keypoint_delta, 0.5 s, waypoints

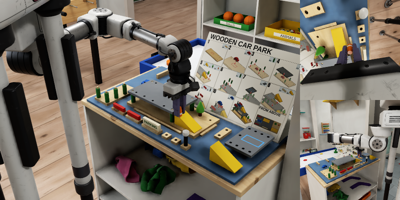R 74 653 1079, 0 100 0, -73 0 -69, 17. Base. Camera 757, -2 49 87, 100 4 0

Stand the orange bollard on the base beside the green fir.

R601510549489500487513501511
